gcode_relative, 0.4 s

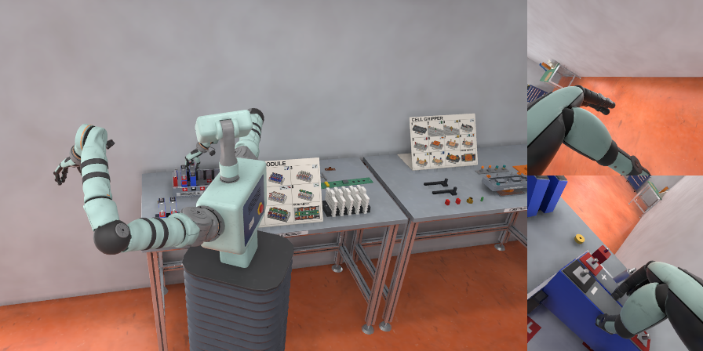R 416 -530 114, 1 0 -100, 88 47 1, 12, tips 13 22 104, 12 56 105, 6 38 52. L 400 298 527, 0 0 -100, -100 0 0, 81, tips 13 10 103, 18 -89 104, 3 -90 105. Base. Camera -461 1245 1287, 23 -82 -52, -95 -30 4

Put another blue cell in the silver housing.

T1 G91 G1 X0.0 Y-0.5 Z-14.3 A0.0 B0.0 C0.0 S0.0
